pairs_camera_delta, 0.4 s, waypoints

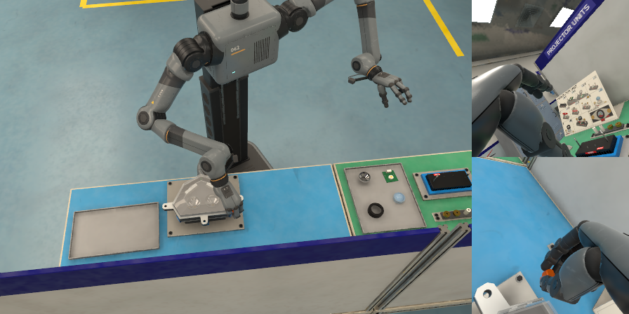R -5 194 1492, 4 60 80, 52 67 -53, 6, tips 16 37 122, 25 59 124, 6 60 125, -14 42 56. L 638 -218 1608, 46 88 14, -34 3 94, 96, tips 17 11 123, 29 -103 125, 6 -105 125, -13 -40 66. Base. Camera 2322, -2 -57 -82

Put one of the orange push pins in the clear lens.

R: position x=+20 y=-59 z=+30 rotation rx=+0.1 ry=-4.8 rz=-6.7 grip=-6 thumb thumb_x=+3 thumb_y=+17 thumb_z=-6 index index_x=-1 index_y=-10 index_z=-4 middle middle_x=+0 middle_y=-8 middle_z=-4 ring ring_x=+0 ring_y=+1 ring_z=+0 | L: position x=+0 y=+0 z=+0 thumb thumb_x=+0 thumb_y=+0 thumb_z=+0 index index_x=+1 index_y=-1 index_z=+0 middle middle_x=+0 middle_y=+0 middle_z=+0 ring ring_x=+0 ring_y=-1 ring_z=-1 | base forward=+0 left=+0 turn_left=+0.0
